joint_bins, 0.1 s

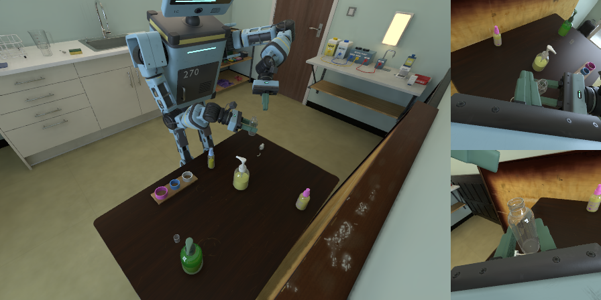R joints 30 -7 -14 109 -148 58 -31, 552 -3 998, 70 67 -27, 69 -72 0, 33. L joints 126 34 -115 111 48 -32 -113, 561 37 1093, 62 -54 -57, -65 -76 0, 0. Torso joints 479. Base. Camera 1074 -635 1545, -57 50 -65, 63 77 4

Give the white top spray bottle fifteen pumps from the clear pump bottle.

128 128 128 128 128 128 128 59 128 127 128 127 128 128 128 1 128 130 124 126
